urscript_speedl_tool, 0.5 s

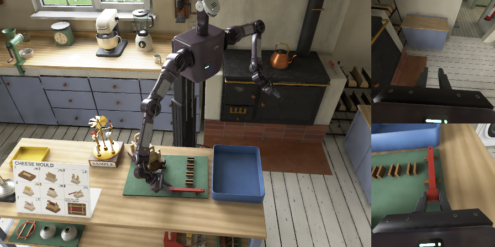R -115 1379 1009, 72 69 -4, -6 0 -100, 27. L 637 1230 1709, 76 65 -7, -9 1 -100, 26. Base. Camera 1409, -1 66 75, 100 2 0

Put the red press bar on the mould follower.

speedl(in_tool([0.073, -0.004, -0.050, -0.01, -0.01, -0.01]), a=5) # right
rq_move(255) # right
speedl(in_tool([0.000, 0.070, -0.031, -0.16, 0.01, 0.14]), a=5) # left
rq_move(196) # left
set_base([0.000, 0.000, 0.000])
